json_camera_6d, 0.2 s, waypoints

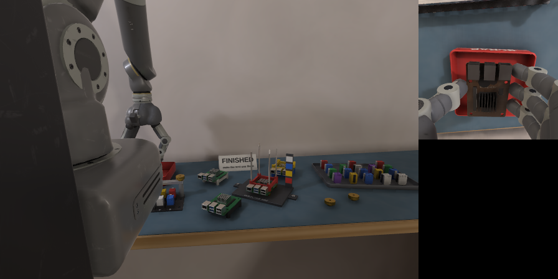R -208 52 778, 2 98 22, -100 0 10, 60, tips 0 -43 176, 30 41 178, 0 41 178, -30 41 178. Base. Camera 310, -4 -97 -23
{"arm": {"position": [-0.208, 0.052, 0.778], "rotation": [-0.094, 0.221, -0.971, -0.995, -0.001, 0.096], "gripper": 0.060, "thumb": [0.000, -0.043, 0.176], "index": [0.030, 0.041, 0.178], "middle": [0.000, 0.041, 0.178], "ring": [-0.030, 0.041, 0.178]}, "base": [0.000, 0.000, 0.000]}

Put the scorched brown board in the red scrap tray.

{"arm": {"position": [-0.214, 0.060, 0.781], "rotation": [-0.094, 0.227, -0.969, -0.995, -0.006, 0.096], "gripper": 0.045, "thumb": [0.000, -0.036, 0.175], "index": [0.030, 0.037, 0.178], "middle": [0.000, 0.037, 0.177], "ring": [-0.030, 0.037, 0.177]}, "base": [0.000, 0.000, 0.000]}
